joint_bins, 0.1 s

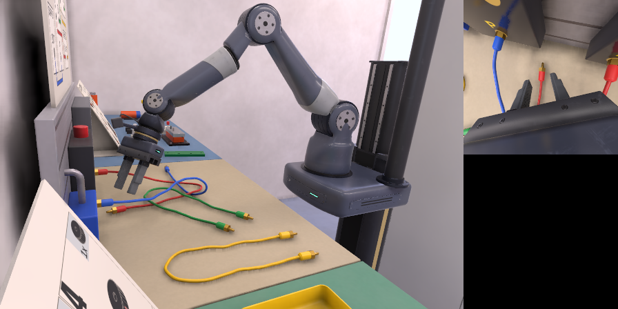R joints 9 54 72 34 36 -66, 681 -27 912, 42 26 -87, 53 -85 0, 39. Torso joints 532. Base. Camera 755 705 1209, -42 -86 -27, -90 42 7

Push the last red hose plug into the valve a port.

127 134 125 130 125 126 92 128 128 128 128
